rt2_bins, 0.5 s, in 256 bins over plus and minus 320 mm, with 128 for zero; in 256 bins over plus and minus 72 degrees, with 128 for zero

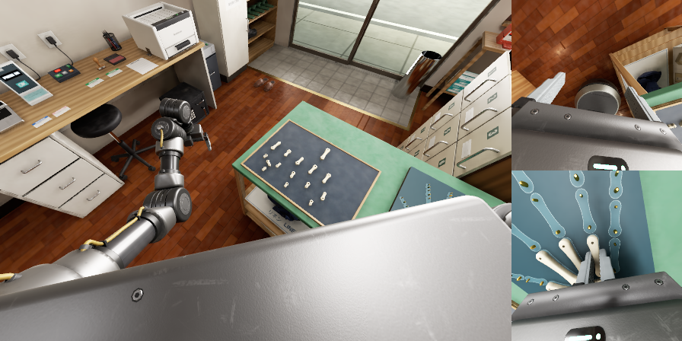R 85 -724 31, 0 0 -100, -90 -44 0, 12. L 614 154 70, 0 0 -100, 0 -100 0, 110. Base. Camera 116 -14 661, 50 -10 -86, -20 -98 0

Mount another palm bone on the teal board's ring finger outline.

0 128 128 127 128 128 128 193 128 128 128 128 128 128 0 128 128 128
